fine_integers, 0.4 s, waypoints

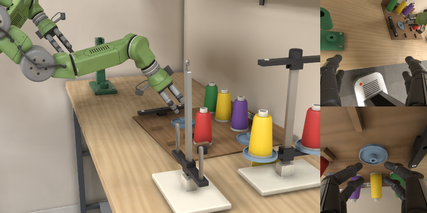R 577 -265 78, 56 -14 -82, 24 97 0, 44, tips 18 -30 146, 18 30 147, -18 30 147, -18 -29 147. L 333 187 211, 45 -47 -76, -32 -88 36, 126, tips 18 74 147, 18 -74 147, -18 -74 147, -18 74 147. Base. Camera -117 -1440 516, 45 84 -31, 88 -47 -1
57710,-26486,7789,3106,25148,-951,4419,1803,-3008,14612,1842,3011,14658,-1842,2959,14684,-1842,-2936,14651,33263,18750,21098,25695,-3032,7447,12610,1842,7402,14657,1842,-7408,14653,-1842,-7408,14653,-1842,7409,14653,0,0,0

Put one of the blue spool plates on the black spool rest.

58664,-26735,6433,3105,25149,-954,3583,1803,-2708,14612,1842,2411,14558,-1842,2359,14584,-1842,-2336,14551,33253,18754,21101,25695,-3036,7461,12610,1842,7402,14656,1842,-7410,14652,-1842,-7410,14652,-1842,7410,14652,-1,2,0
